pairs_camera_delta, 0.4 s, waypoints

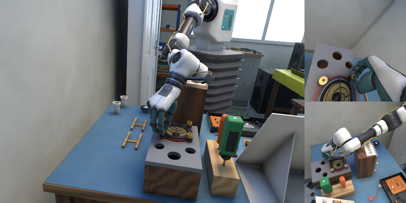R 35 87 655, -6 93 36, -66 24 -71, 8, tips 15 36 123, 24 60 125, 6 59 125, -10 41 57, -21 40 52. Base. Camera 456, 7 -93 -36

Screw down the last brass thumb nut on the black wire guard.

position x=+1 y=+0 z=-2 rotation rx=-1.4 ry=+20.6 rz=+8.8 grip=-8 thumb thumb_x=+3 thumb_y=+11 thumb_z=-4 index index_x=-2 index_y=-4 index_z=-2 middle middle_x=+0 middle_y=-5 middle_z=-2 ring ring_x=+0 ring_y=+1 ring_z=-1 little little_x=+0 little_y=+1 little_z=-1 | base forward=+0 left=+0 turn_left=+0.0
